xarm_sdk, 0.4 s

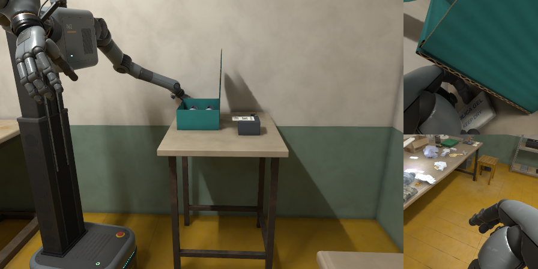R 485 -631 1213, 45 21 -87, 25 -96 -11, 96, tips 17 -13 122, 29 106 123, 6 107 125, -18 107 121. L 400 727 800, -1 20 -98, -97 -24 -4, 20, tips 17 -21 107, 26 -71 108, 6 -44 68, -13 -41 60. Base. Camera 941 -1246 1318, -22 93 -31, 97 23 -1
right.set_servo_cartesian([484.7, -631.3, 1213.4, -173.1, -28.8, 11.0])
right.set_gripper_position(850)
right.move_thumb(16.9, -12.7, 121.9)
right.move_index(29.1, 106.0, 123.5)
right.move_middle(5.6, 107.1, 124.6)
right.move_ring(-18.0, 106.9, 121.1)
left.set_servo_cartesian([399.8, 726.5, 800.4, -177.9, 11.5, -75.6])
left.set_gripper_position(180)
left.move_thumb(16.9, -20.9, 107.2)
left.move_index(26.2, -71.3, 108.2)
left.move_middle(5.6, -44.1, 67.6)
left.move_ring(-13.3, -40.8, 59.8)
base.move(0.0, 0.0, 0.0)

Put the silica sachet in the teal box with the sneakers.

right.set_servo_cartesian([485.3, -630.7, 1213.7, -173.2, -28.8, 11.0])
right.move_thumb(16.8, -12.7, 121.9)
right.move_index(29.1, 105.9, 123.5)
right.move_middle(5.6, 107.0, 124.6)
right.move_ring(-18.0, 106.8, 121.1)
left.set_servo_cartesian([399.1, 726.4, 809.5, -178.2, 11.5, -75.7])
left.set_gripper_position(49)
left.move_thumb(17.3, -23.8, 107.1)
left.move_index(26.2, -67.4, 108.2)
left.move_middle(5.6, -44.1, 65.9)
left.move_ring(-13.2, -41.6, 59.0)
